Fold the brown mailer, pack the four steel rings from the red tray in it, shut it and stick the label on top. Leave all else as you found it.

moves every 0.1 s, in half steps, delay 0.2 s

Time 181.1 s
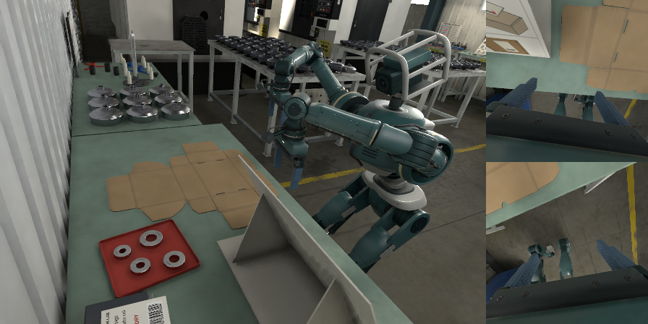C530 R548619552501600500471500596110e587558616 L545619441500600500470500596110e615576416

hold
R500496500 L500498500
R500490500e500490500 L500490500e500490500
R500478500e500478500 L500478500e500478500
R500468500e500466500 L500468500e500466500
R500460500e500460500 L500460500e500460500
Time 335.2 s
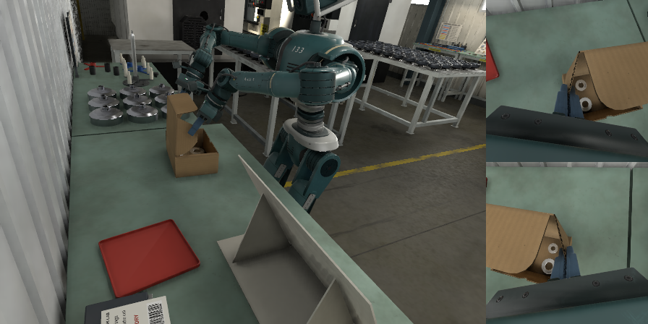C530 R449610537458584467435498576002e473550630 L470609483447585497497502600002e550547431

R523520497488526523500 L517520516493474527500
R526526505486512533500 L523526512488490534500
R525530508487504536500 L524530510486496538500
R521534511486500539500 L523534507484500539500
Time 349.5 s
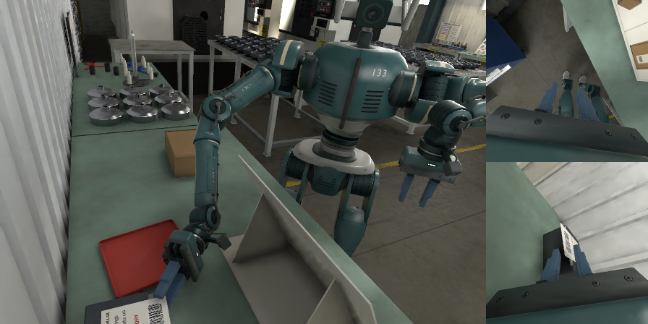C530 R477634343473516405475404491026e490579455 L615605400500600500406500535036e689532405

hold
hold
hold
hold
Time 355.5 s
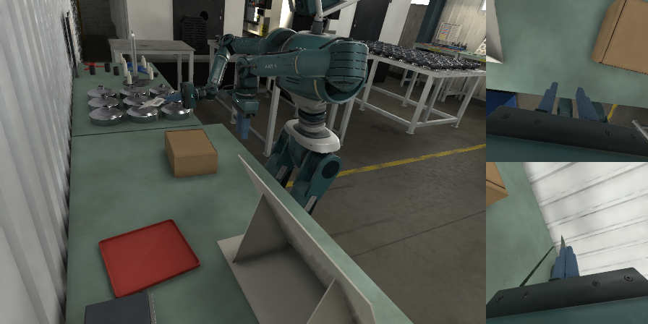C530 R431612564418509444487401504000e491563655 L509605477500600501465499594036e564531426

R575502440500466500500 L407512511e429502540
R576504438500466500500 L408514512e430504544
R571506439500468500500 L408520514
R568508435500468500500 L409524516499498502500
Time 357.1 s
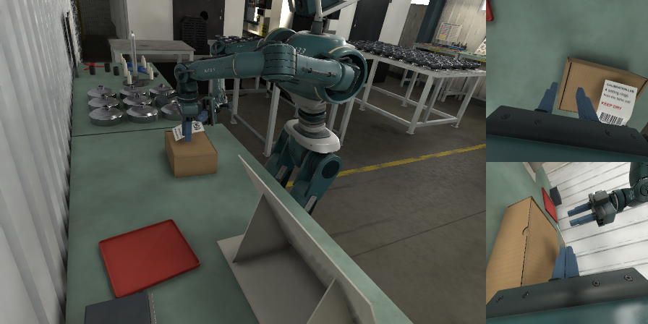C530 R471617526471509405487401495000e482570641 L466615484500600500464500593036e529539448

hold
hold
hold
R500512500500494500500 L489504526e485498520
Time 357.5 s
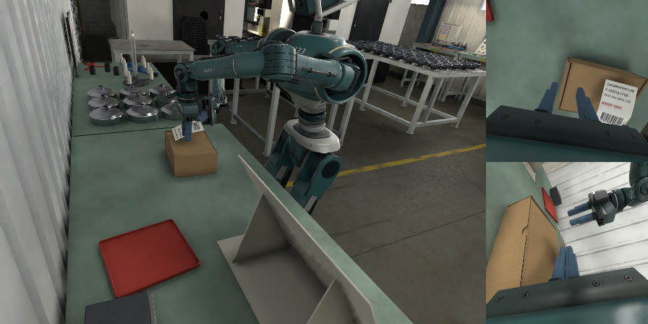C530 R470617526471509405487401495000e482570641 L466615484500600500465500593036e529539448

R500524500500490500500 L481506551e468500541
R499528502 L476508564
R500526500 L476510562
R503524499 L478514558
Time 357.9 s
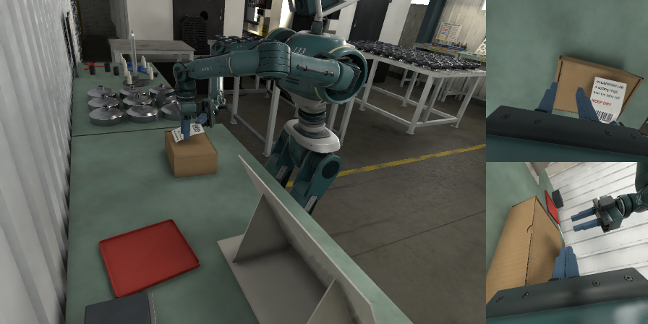C530 R470619526474509404487401495000e482570640 L464615489500600500465500594036e526539452

R506522502 L478516558
R507520505 L479524556
R507518503 L480532552
R504514502 L481540546e478524547
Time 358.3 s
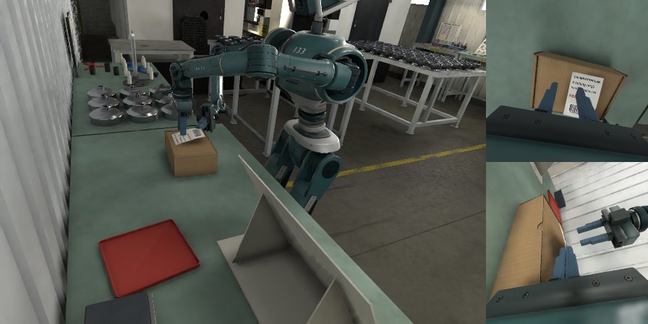C530 R471625526475508404487401495000e482573639 L458619504500600500465500593036e519542462

R502508501 L483542541
L489540526
L496532509
L501526498
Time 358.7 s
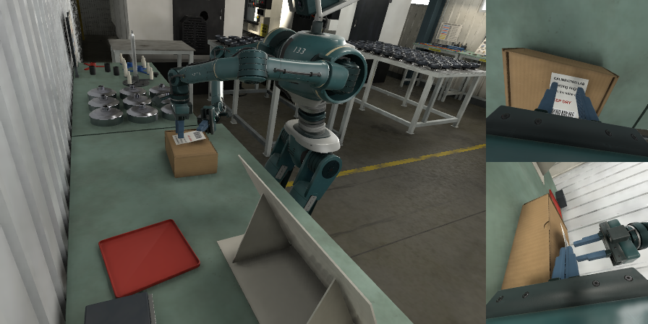C530 R472627527475508404487401495000e482575638 L455627514500600500465500593036e514548472

L501518498
L500510500
hold
hold
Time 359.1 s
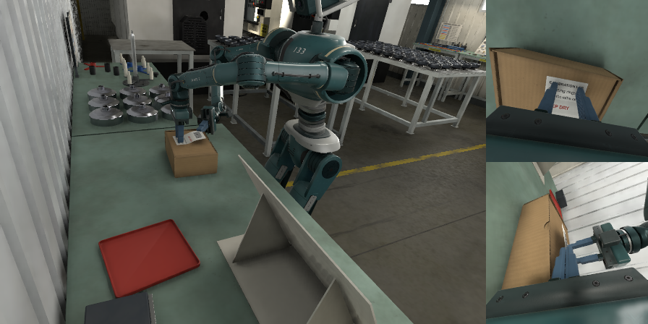C530 R472627526475509404487401495000e482575638 L455631514500600500464500593036e514551473

hold
R502496501500498500512
R503494503
R509494521
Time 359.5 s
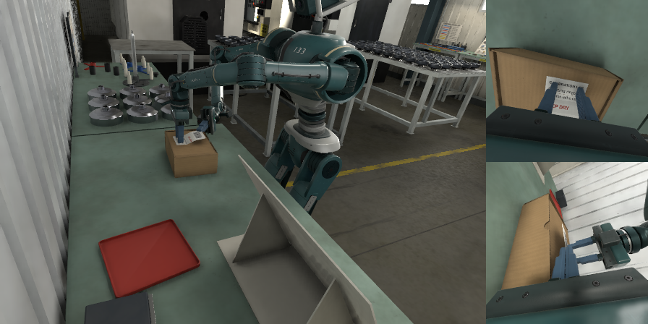C530 R472627526475509404487401494000e482575638 L455632514500600500464500593036e514552474

R511494541
R512492559
R515488563500502500528e539488562
R516484561506512500500 L508496501
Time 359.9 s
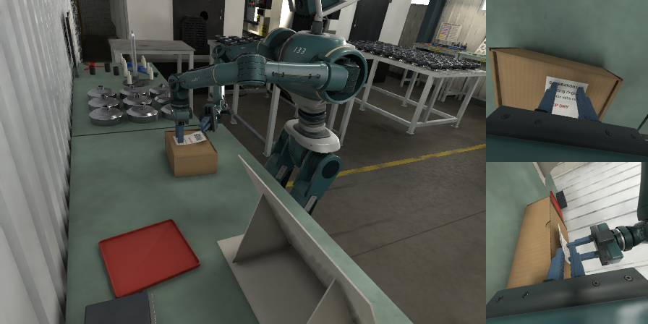C530 R473626531476509403487401494012e484573642 L455632514500600500464500593036e514552474

R510484558513522501500 L517488505
R490484556515526500500 L538486514
R466486555518528499500 L551494519e508474482
R454486554518528499500 L538510514
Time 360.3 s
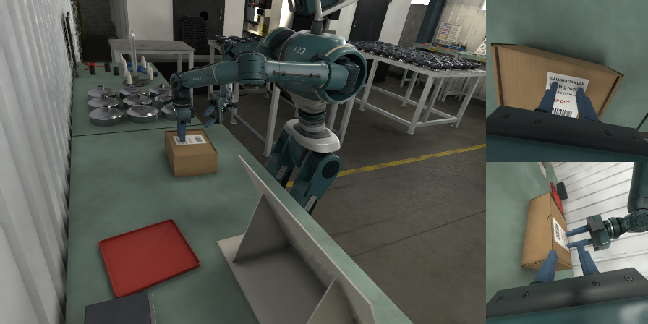C530 R476623544467513406487401491039e493570656 L456631514500600500465500594036e514550472

R449488555515526500500 L514522504
R449490555515526500500 L502518501
R453490550515526500500 L501506503
R470494531511518500500 L507496503
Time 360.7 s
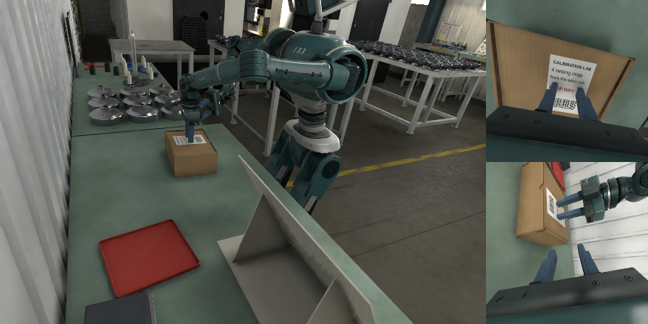C530 R466620557448526419483403480040e500565664 L464632517500600500464500593036e515548470

L518486508
L537484515
L552494522
R500500500 L538512514
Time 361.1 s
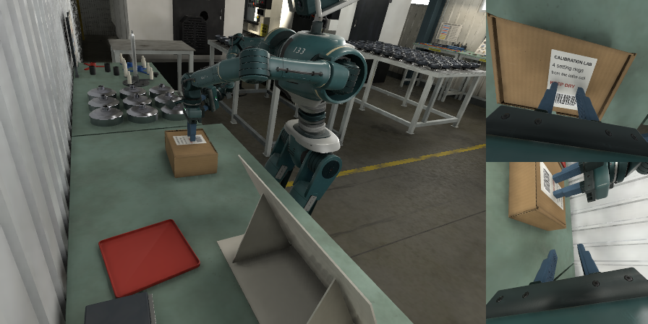C530 R461619563440531426481405476040e504562667 L466630518500600500464500593036e516547469

L514524504
L502520501
L499504502
L500484500e501484503
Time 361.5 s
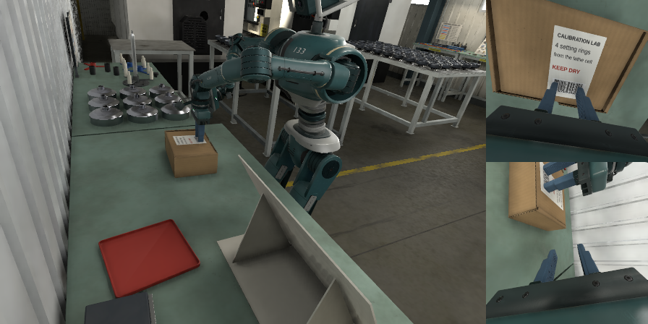C530 R461619563440531426481405476040e503562667 L473632520499600500464500593036e516546467

Re496492500 L502460496
L509440473
L519436445
L522444427
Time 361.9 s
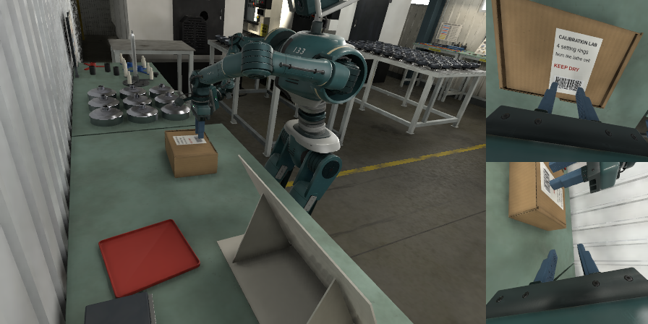C530 R461619563440531426481405476040e503562666 L473627520500600500465500594036e517543467

L525452419
L528466416e550478436
L530474413e557480437
L531482411e557488441
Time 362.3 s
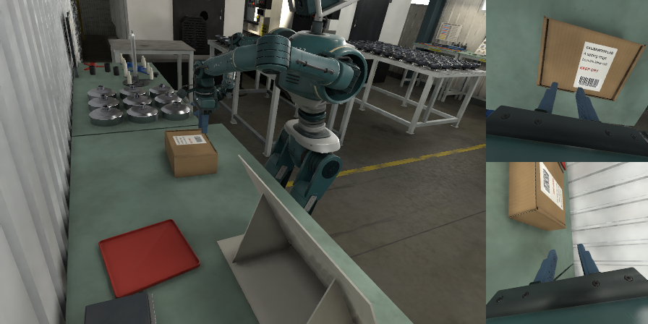C530 R461619563440531426481405476040e503561666 L478615504499600500465499594036e526535454

L531486409e561494443
L530486408e564498444
L528488416e559502453
L518492447e538500472
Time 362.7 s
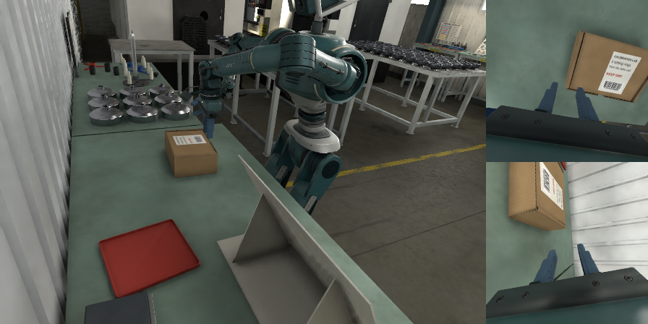C530 R461619563440531426481405476040e503562666 L484612487499600500465500594036e538532441

hold
hold
hold
hold
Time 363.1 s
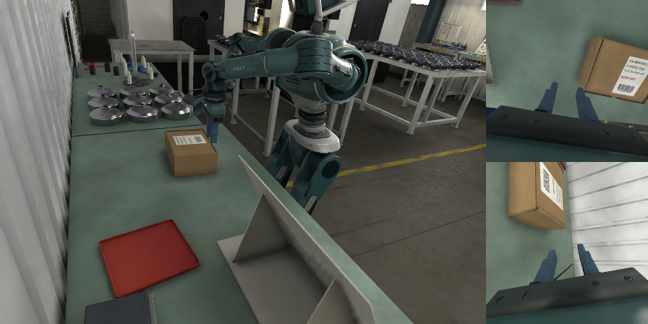C530 R461619563440531426481405476040e503561666 L488610475500600500465499594036e547533434

hold
L500500500
hold
hold
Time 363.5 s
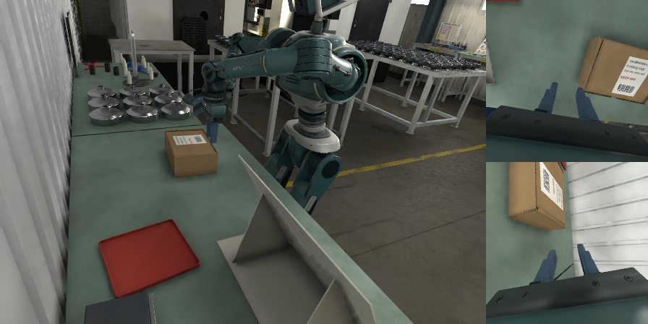C530 R461619563440531426481405476040e503561666 L487610476500600500465500593036e547532434

hold
hold
hold
hold
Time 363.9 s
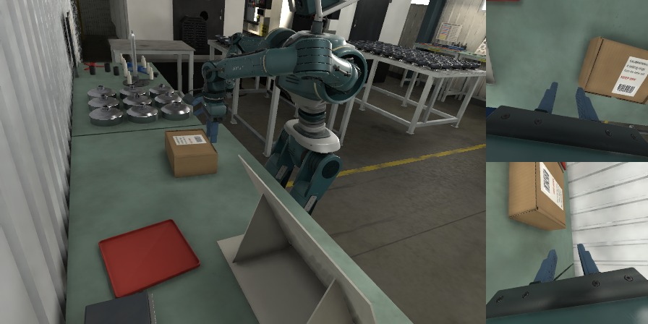C530 R461619563440531426481405476040e503561666 L487610476500600500465500594036e547532434

hold
hold
hold
hold
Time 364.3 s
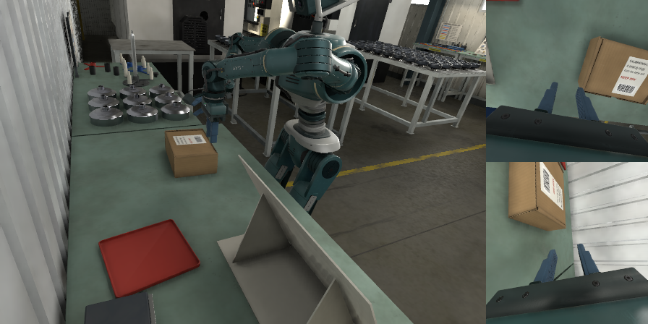C530 R461619563440531426481405476040e503561666 L487610476500600500465500594036e547532434

done
